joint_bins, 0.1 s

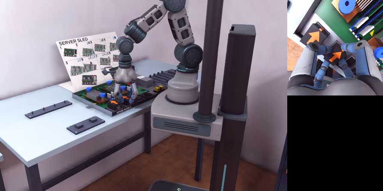R joints 86 -120 13 124 0 43 150, 330 14 43, 0 0 -100, -42 -91 0, 33, tips 0 -25 157, 36 0 157, 0 26 157, -35 0 156. Torso joints 581. Base. Camera -149 1161 584, 30 -87 -39, -95 -32 0

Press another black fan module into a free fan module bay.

128 127 125 128 129 131 129 28 128 119 134 141 129 137 128 140 138 116 129 137 128 128 128 128
